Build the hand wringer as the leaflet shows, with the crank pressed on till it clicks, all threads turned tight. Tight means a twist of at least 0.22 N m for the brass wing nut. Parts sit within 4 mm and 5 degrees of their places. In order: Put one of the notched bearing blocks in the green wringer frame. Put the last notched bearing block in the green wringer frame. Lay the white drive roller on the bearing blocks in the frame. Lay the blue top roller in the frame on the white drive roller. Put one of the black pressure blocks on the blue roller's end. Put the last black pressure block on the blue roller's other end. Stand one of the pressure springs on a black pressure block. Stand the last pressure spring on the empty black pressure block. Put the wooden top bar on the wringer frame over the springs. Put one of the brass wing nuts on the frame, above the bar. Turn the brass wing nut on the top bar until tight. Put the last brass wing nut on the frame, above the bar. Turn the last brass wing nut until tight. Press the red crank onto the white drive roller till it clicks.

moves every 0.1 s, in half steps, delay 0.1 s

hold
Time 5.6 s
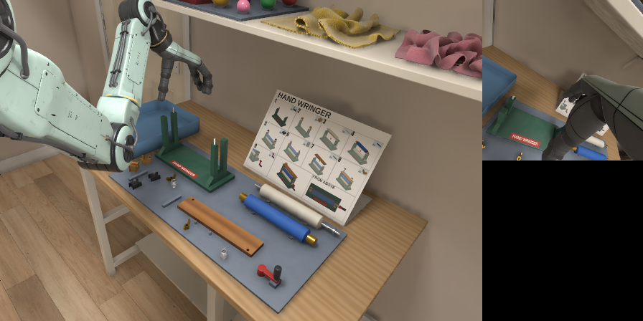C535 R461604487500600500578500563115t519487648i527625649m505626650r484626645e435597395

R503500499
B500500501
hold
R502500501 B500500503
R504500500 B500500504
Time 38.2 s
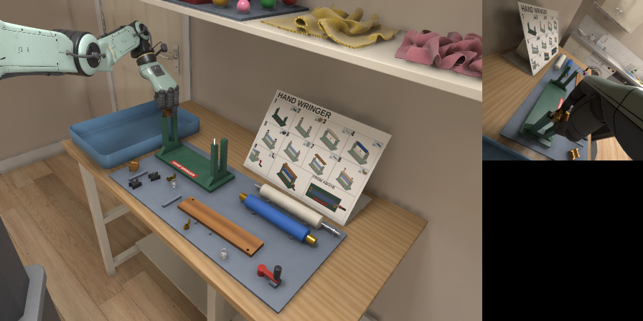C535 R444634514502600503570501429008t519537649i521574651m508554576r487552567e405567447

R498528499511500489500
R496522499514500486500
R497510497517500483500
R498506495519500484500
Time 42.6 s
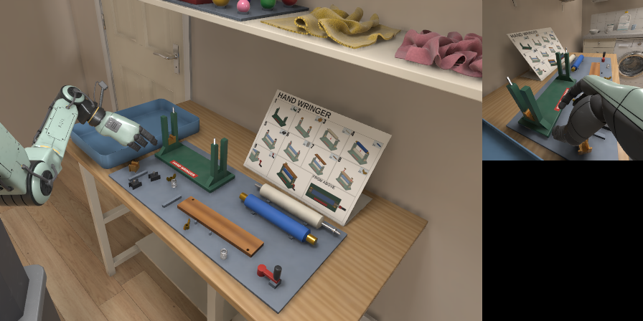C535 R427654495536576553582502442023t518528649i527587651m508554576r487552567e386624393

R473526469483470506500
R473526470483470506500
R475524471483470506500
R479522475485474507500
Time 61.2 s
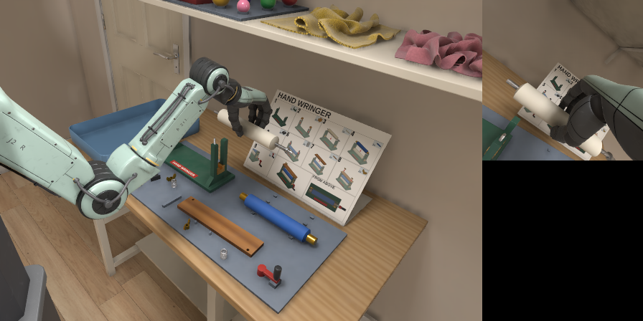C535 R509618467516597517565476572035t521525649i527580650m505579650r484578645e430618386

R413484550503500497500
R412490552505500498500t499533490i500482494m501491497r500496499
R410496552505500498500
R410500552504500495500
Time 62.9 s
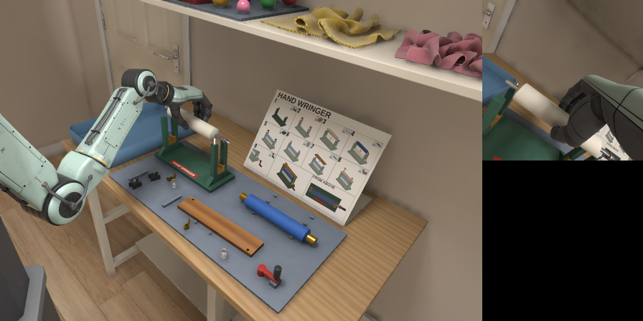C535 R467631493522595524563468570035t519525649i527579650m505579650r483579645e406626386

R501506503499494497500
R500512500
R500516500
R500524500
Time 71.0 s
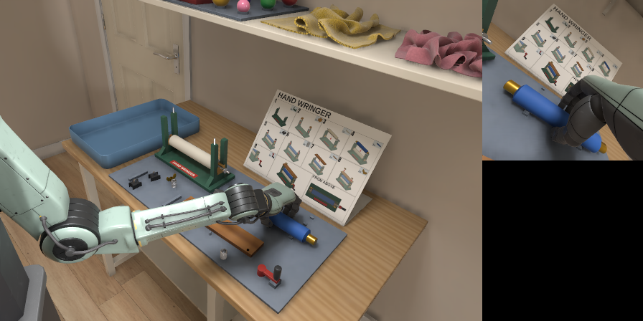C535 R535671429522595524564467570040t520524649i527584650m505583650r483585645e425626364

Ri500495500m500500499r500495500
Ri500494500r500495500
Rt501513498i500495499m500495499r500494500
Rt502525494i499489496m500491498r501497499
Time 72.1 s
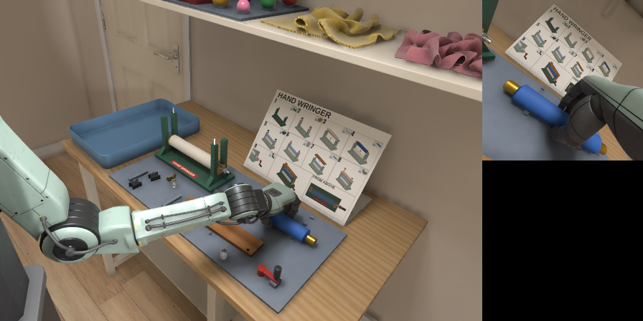C535 R535671429522594524563467570035t520526648i527580650m505580650r483580646e425626364

R497446501
R491422512
R478410518t500533491m500490496r501495498
R469404527
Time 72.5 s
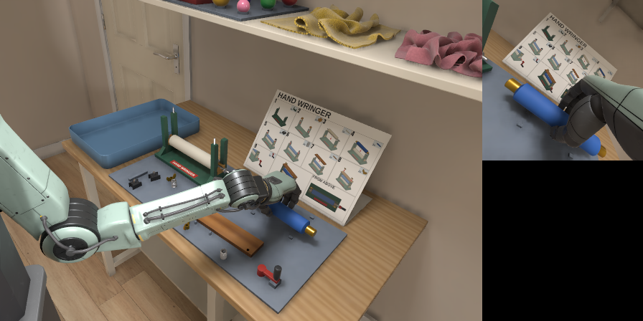C535 R533660431522595524564468570035t521525649i527580650m505579650r483579646e424626364

R461404536
R457406539
R457408539
R458406538
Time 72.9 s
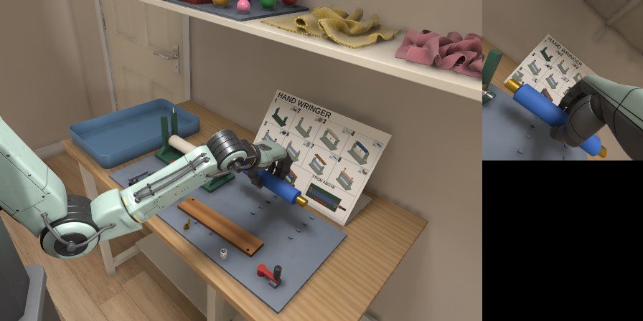C535 R525640438522595524564467570035t521525649i527580650m505579650r484578645e423626366

R458406538
R457406539
R454410543
R450416547
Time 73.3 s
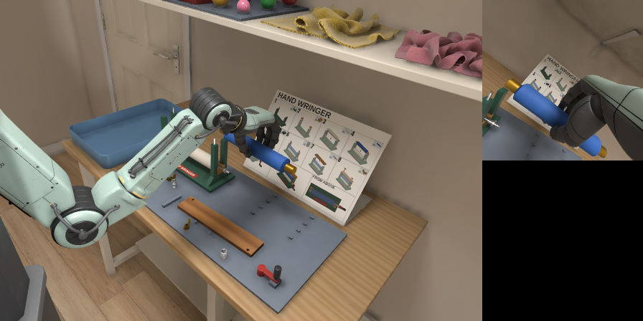C535 R515621447522594524564467570035t521525649i527580650m505579650r484578645e425625372

R444428552
R436438557t499533490m501490496r500497499
R429452563
R425466568
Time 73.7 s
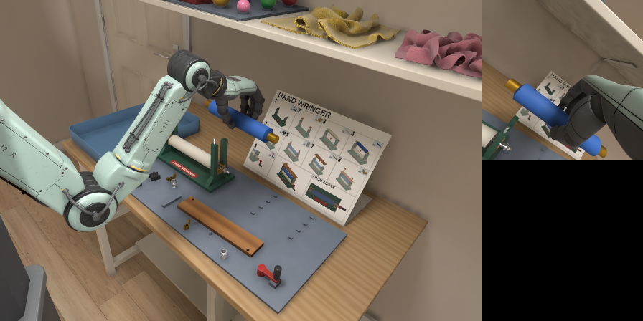C535 R502606459522594524564467570035t521525649i527580650m505579650r484579645e426622380

R423478569
R423490569
R423500569
R423514567
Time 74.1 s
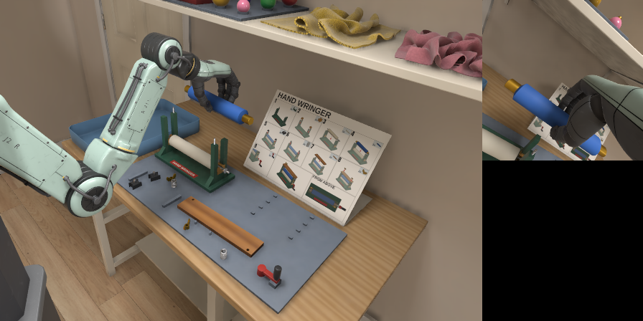C535 R486603474522595524564467570035t521525649i527580650m505579650r484579645e421621389

R427532564
R436552555
R449568545
R465574532t498533490m500489496
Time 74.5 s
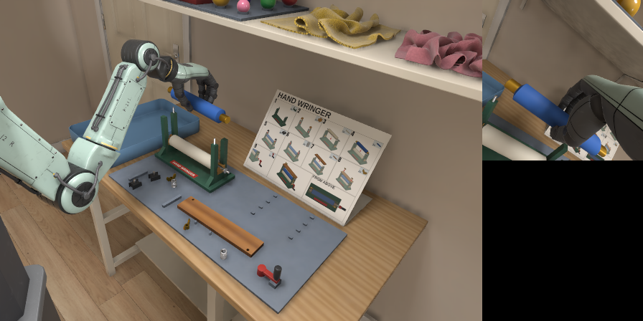C535 R471613488522595524564468570035t521525649i527580650m505579650r484579645e412622392

R480570520
R493556512
R500542506
R503520503
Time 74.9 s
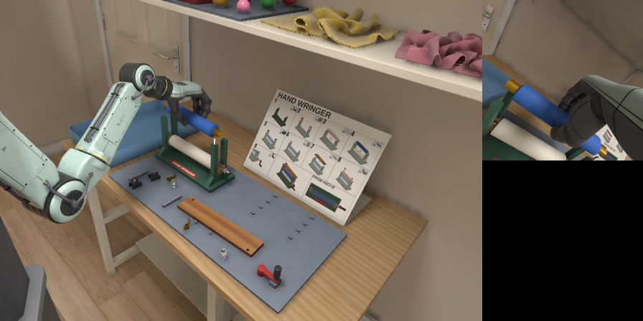C535 R467628493522595524564468570035t520525649i527580650m505579650r484579645e406625387

hold
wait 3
R499496497
hold
R499494497
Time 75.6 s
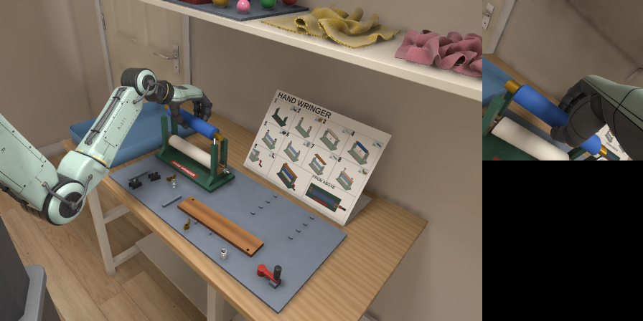C535 R467630493522595524564467570035t520525649i527580650m505579650r484579645e406626386

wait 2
R499496497
hold
R498498499500498500500
R499502502498496499500
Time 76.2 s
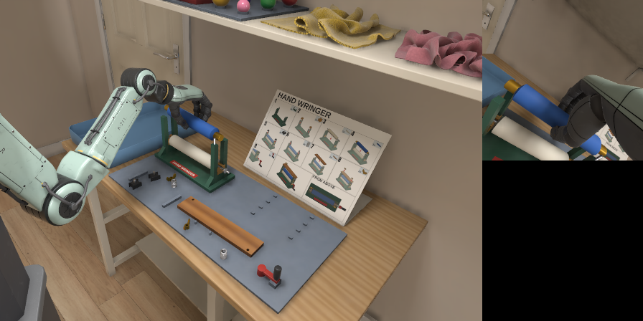C535 R467630493522595524564467570035t520525649i527580650m505579650r484579645e406626386

R499508502498496499500
R500512500
R499522497
R499534497
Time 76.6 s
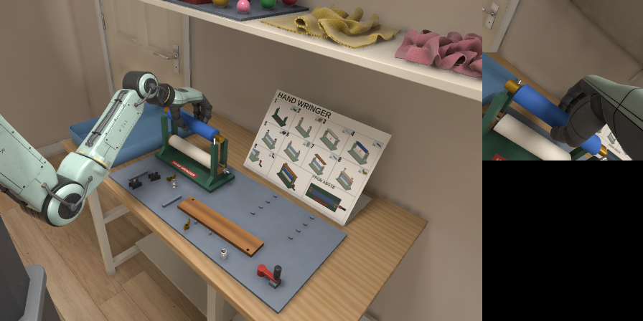C535 R467633493522595524562468572035t520525649i527580650m505579650r484579645e406626386

R499544497
R500550500
R500548500
R498538499
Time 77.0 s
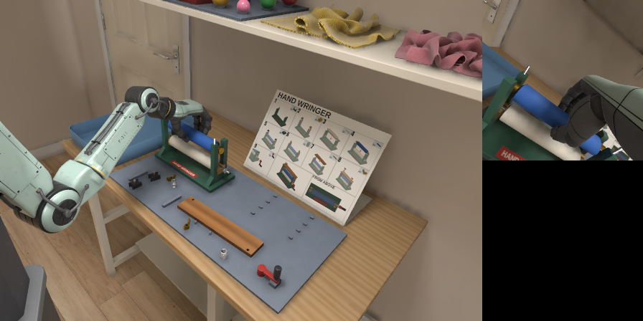C535 R467644493522595523562468572035t520525649i527580650m505579650r484579645e404627382

R499520497
R499506497
hold
hold
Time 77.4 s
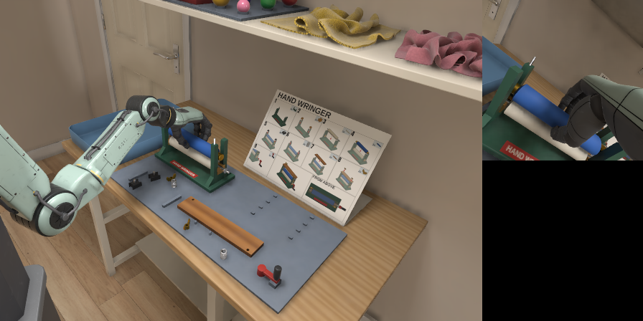C535 R467649493522595524562468571035t520525649i527580650m505579650r484579645e404628380

Rt498533490i500484495m501488495
R498498499t498517497i500492498m501494498r500498500
Rt501500500i499500500m500499500r500499500
Rt500499500i500501500m500501500r500501500
hold
Rt500501500i500501500m500501500r500502500
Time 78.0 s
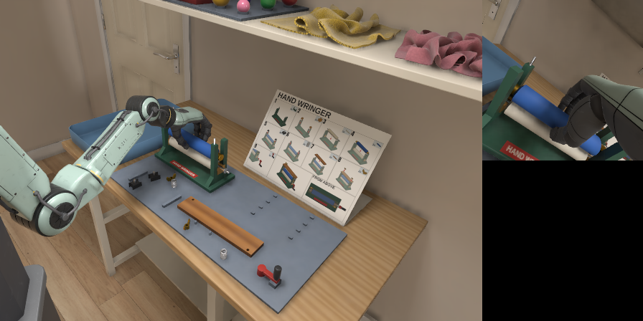C535 R467649493522595524562468571039t520522649i527580650m505580650r484579646e403628380

R501500498t500500499i500501500m500501500r500502500
Rt500497500i500505500m500505500r500505500
Rt499496500i500508500m500509500r500509500
Rt499498500
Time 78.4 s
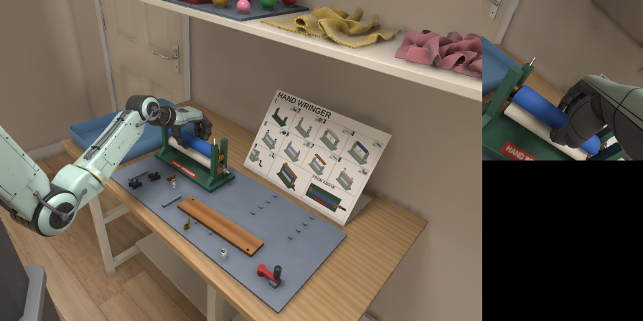C535 R467648493522595524562468571042t520522649i527583650m505582650r484583646e404628380

Rt500501500
Rt500503500
hold
hold
hold
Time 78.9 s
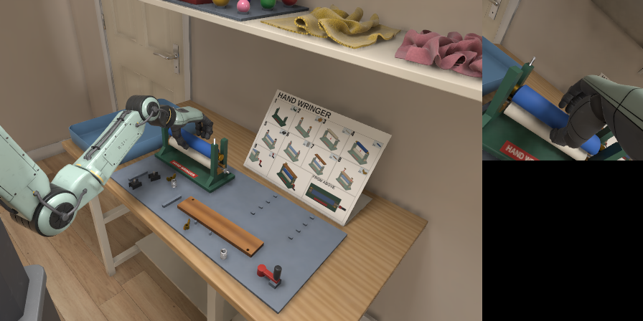C535 R467648493522595524562468572049t520522649i527590650m505590650r484590646e404628380

hold
hold
R499500502
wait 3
R496474494
R490448488
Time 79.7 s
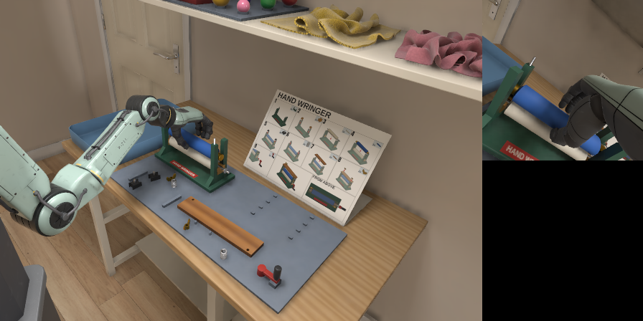C535 R467648493522595524562468572049t520522649i527590650m505590650r484590646e404628381

R488442487
R489452489
R494472493
hold
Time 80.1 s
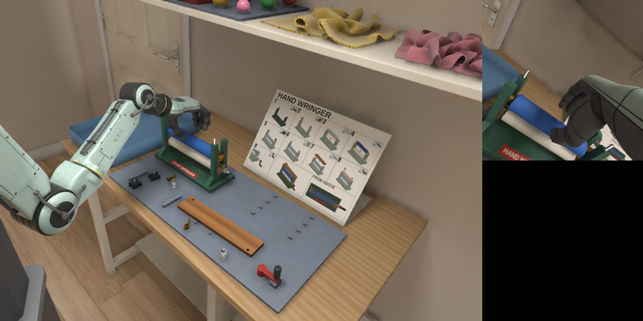C535 R465637491522595524562467571049t520522649i527590650m505590650r484590646e404628381

hold
hold
Rt499497500i499505501m500495497r500499499
Rt499486502i497517502m501479485r501484492
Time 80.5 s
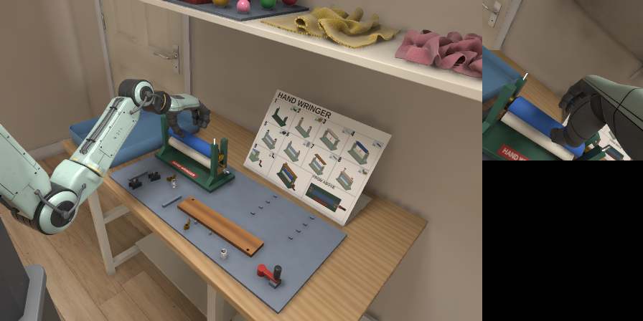C535 R465636490522595524562468572049t520522649i527590650m505590650r484590646e404628381

Rt500474501i495528500m502464462r502464472
Rt501470498i494528497m502471451r502462450
Rt500479497m502485458r503478447
Ri497508498m501497482r501494465
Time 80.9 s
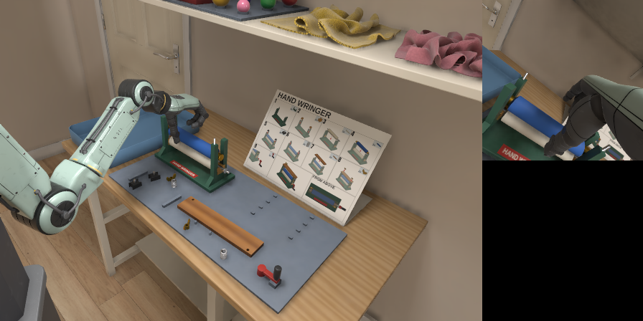C535 R465636490522595524562468571074t520494649i521620650m507553604r486550605e404628381

Rt500496499m500499493r500500487
Rm500500496r500500495
hold
R496500499499496497500t500502501i500494502
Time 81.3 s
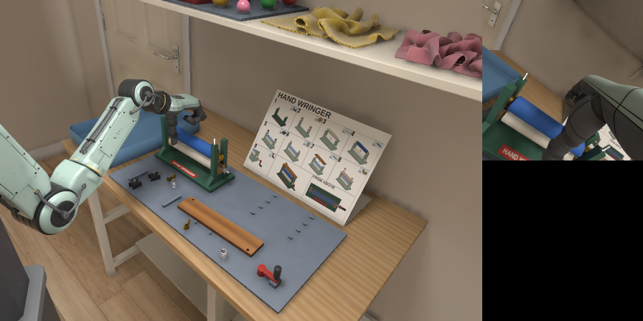C535 R465636490522595524562468572082t519487647i519625648m508552591r486549581e404628381

R485504488496486494500t500505501i500490501
R472508477491474490500t500508501i500488501
R466512470490468488500t500510501i500489500
R466514472490468488500t500510500i500490500
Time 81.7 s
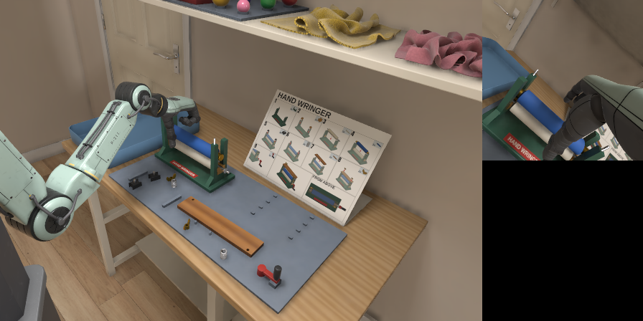C535 R461637487524594523549468581071t520492648i519613650m508552590r486549580e402629378

R467518475488468487500i500490500
R468520477488466487500t500504499i500489500
R467522479490466488500t500503498i500489500
R467526481489468489500t500506500i500489500
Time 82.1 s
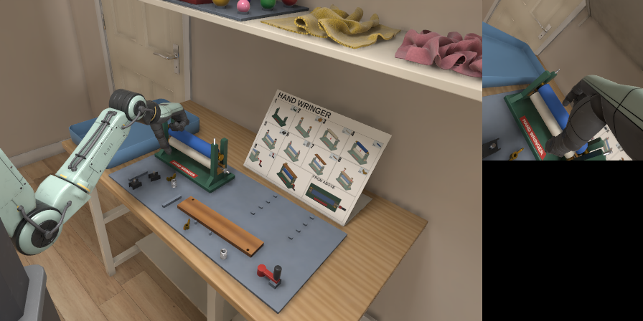C535 R454641482528594521527471592056t520502649i519602650m508552590r486549580e399631371

R468528484487468489500t500509500i500489500
R469528486488468487500t499510500i500489500
R468532488490468488500t500511500i500495500
R468534488490466488500t500511500i500496500
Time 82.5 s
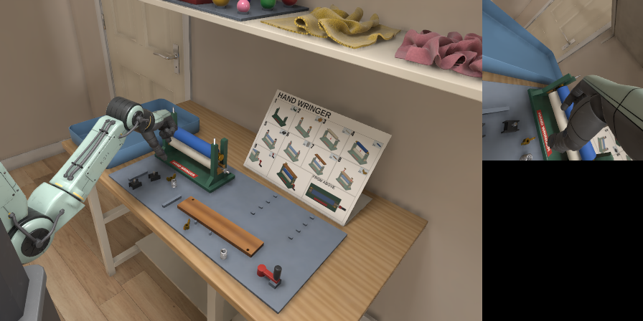C535 R447648478533592521498479598038t519512649i520586650m508552589r486549580e397632366

R470536489488466487500t500511500
R469536491487468489500t500511500
R469538491489468489500t501504499i501493499
R469536491489468489500t502517496i503479495m500500497r500500497
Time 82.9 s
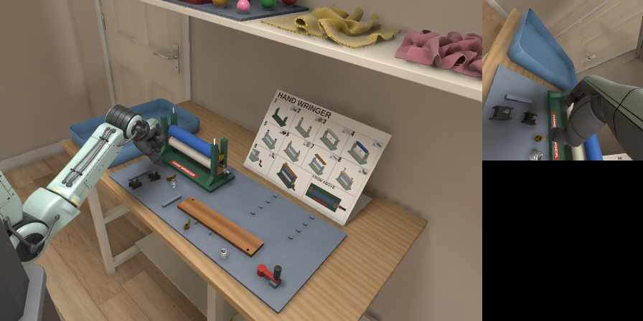C535 R440656476537591521471489595023t519526649i520584650m508552589r486549580e395632363

R469534491489468489500t500501500i500501500m500501500r500499500
R473530492491472490500t500504500i499500500
R485518494494484493500t499495502i498512502m500500502r500500502
R496506499
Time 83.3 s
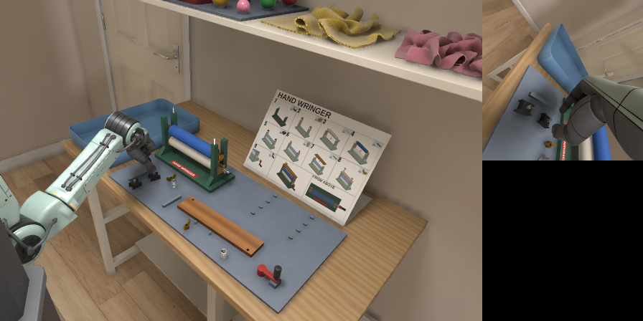C535 R434663474539589523451499587015t520531648i521578649m508553589r486548579e394632362

hold
hold
R504518501500498500500
R507534503
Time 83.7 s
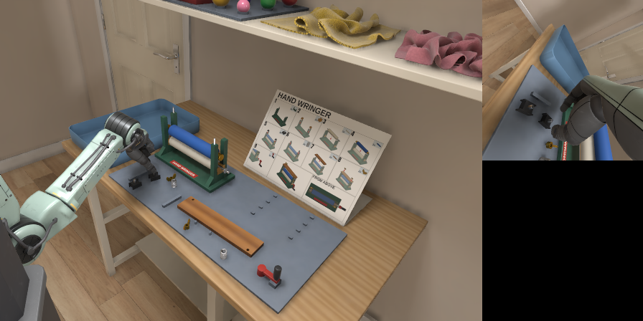C535 R434663474539589523450500587020t520529649i520583650m508553590r486548580e394632362

R507536503499498502500
R506530502
R506526502500500500500
R506522502
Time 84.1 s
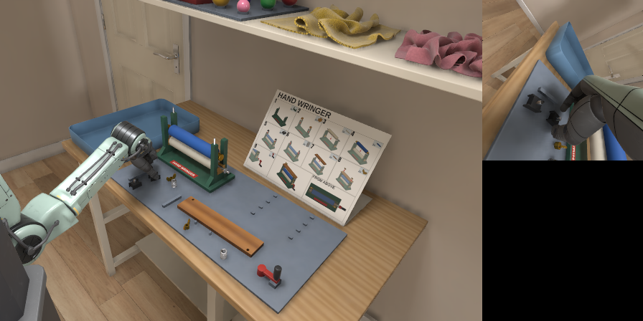C535 R435671475538589523449500586020t520529649i520583650m508552590r486548580e395632362

R502514501
hold
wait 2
Rt500505500i500498501
Rt500507500i500497501
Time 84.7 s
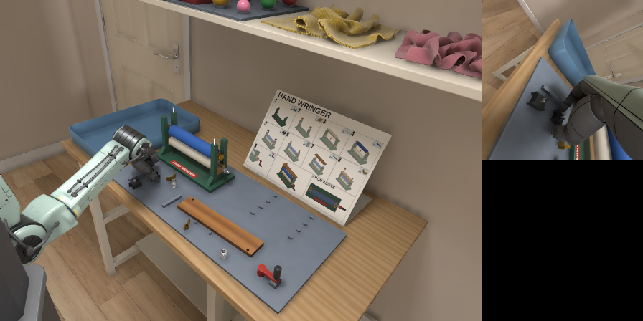C535 R436673475539589523449500586020t520529649i520583650m508552590r486548580e395632362

Ri501495500
Rt500505500i501493500
Rt500504500i501493500
Rt499505500i500494500
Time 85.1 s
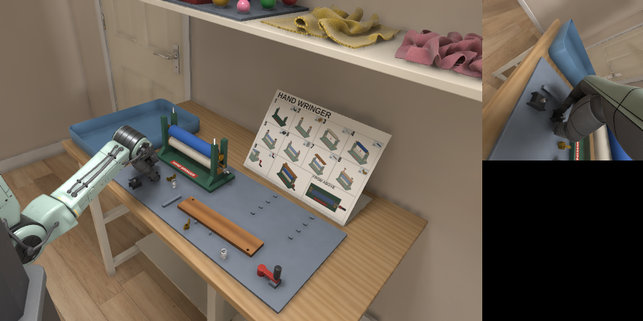C535 R436673475539589523449500586011t520536649i521579650m508552590r486548580e395632362

Rt500502499i500497499
Rt501507498i501493498m500500498r500500498
Rt501511496i502488496m500499496r500500496
Rt501513496i502487496
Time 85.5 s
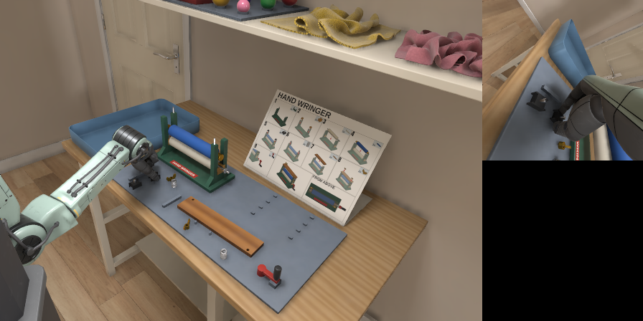C535 R436673475539589523449500586008t520537649i521576650m508552589r486548580e395632362

Rt501513496i502486496m500500496r500500496
Ri502487496m500500496r500500497
Rm500500496r500500497
Rm500500496r500501497
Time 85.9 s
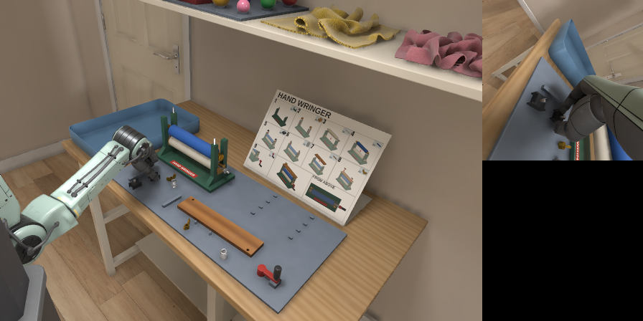C535 R436673475539589523449500586006t520538648i521575650m508552584r486549575e395632362

hold
R499484502m500500496r500501497
R501458503
R502434505500498500500m500501497r500501497
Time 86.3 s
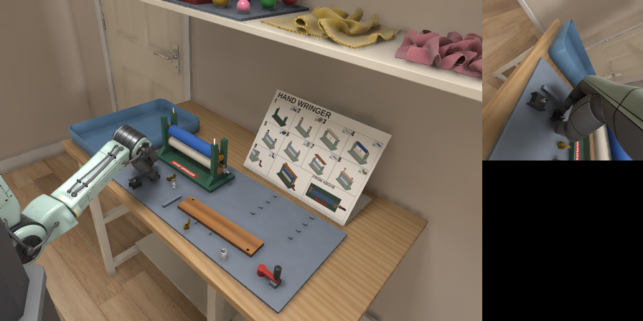C535 R436672475539589523449500586006t520538648i521575650m508552580r486550571e395632362

R501418513500496500500
R502408522500494500500
R504402529500490500500m500501499r500501498
R504398534497488501500
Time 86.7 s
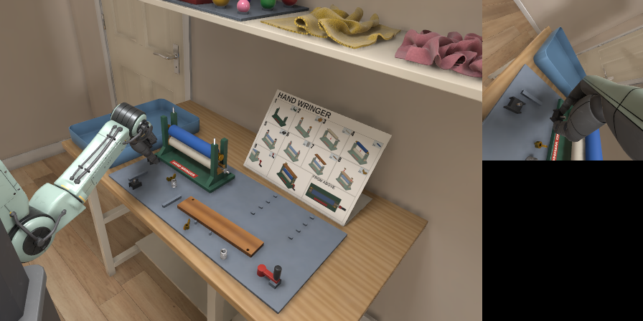C535 R436655478538589525446499584007t520538648i521575650m508553577r486551569e398631368

R506396536497488501500
R506400541500488500500
R508406548500488500500
R508428565500488500500
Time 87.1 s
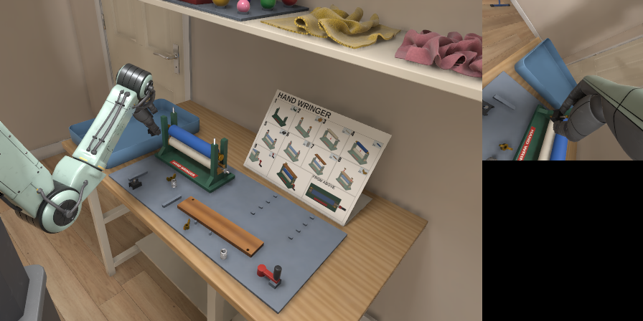C535 R437633486536589528439500579007t520538648i521575650m508554576r486551567e406626384

R509458589500488500500
R512498594499490502500
R515532580500490500500
R516544559503492499500
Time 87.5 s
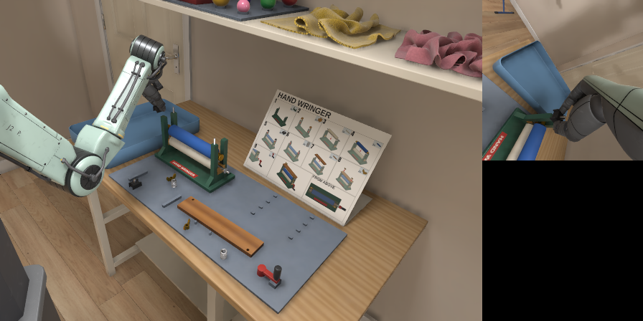C535 R439623503533590530432500574007t520538648i521575650m508554576r486551567e414617402

R521532542
R519518524
R512508509502500501500
hold
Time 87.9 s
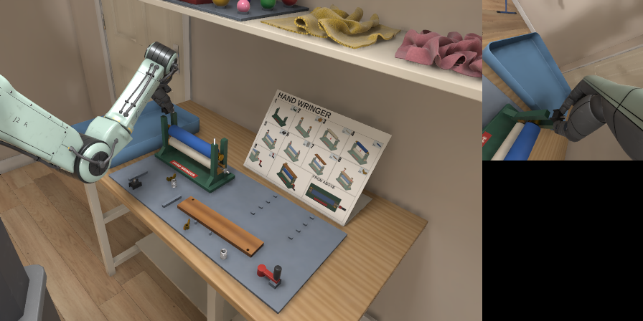C535 R443630514532589531430500571007t520538648i521575650m508554576r486551567e416613407

hold
hold
R498504499
R499508497502500501500
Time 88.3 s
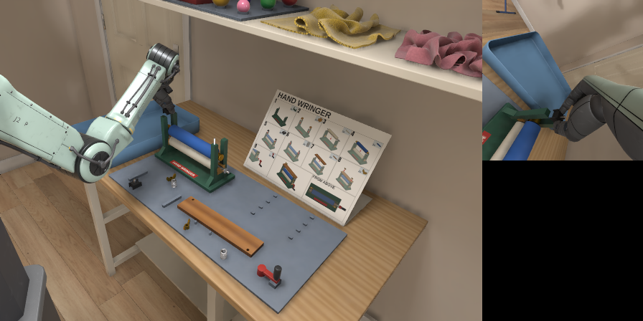C535 R444631514532589532430500571007t520538648i521575650m508554576r486551567e416613407

R499514497
R500516500
R500518500
R500520500
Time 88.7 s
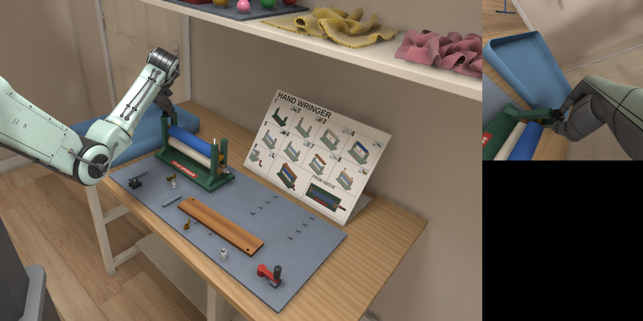C535 R444634514531589533430499571007t520538648i521575650m508554576r486551567e416614405

R498524499
R500524500
R500524500
R498522499
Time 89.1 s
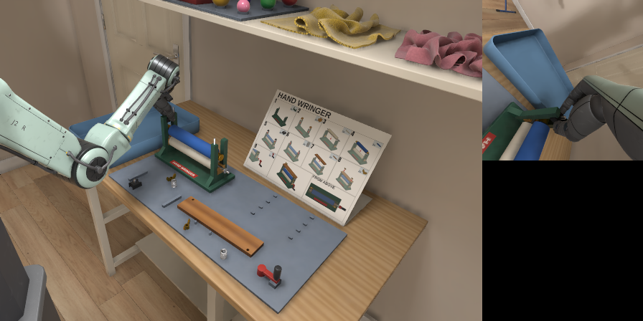C535 R444639514531589533430499571007t520538648i521575650m508554576r486551567e415615404

R498514499
hold
hold
R500502500t501506499i501493499
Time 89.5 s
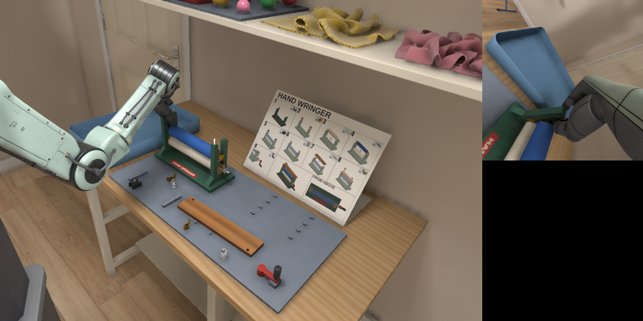C535 R443642514532589533430499571007t519538648i521575650m508554576r486551567e415616403

Rt501500500i500499500
Rt500499500i500501500
hold
Rt500499500
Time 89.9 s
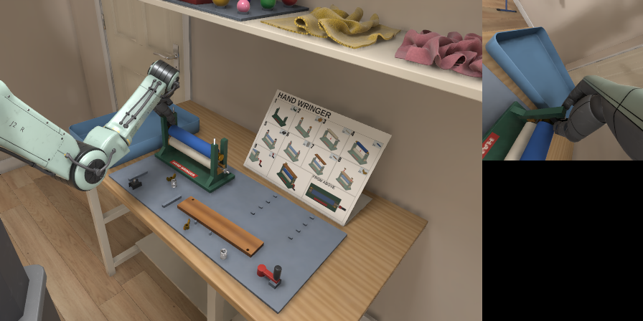C535 R443642514532589533430499571009t519537648i521576651m508554576r486551567e415616403

Rt501498500i500501500
Rt501494500i499505499m500500501r500500501
Rt501493500i499506499m500501504r500498506
Rt501492501i499504500m500500506r500497509
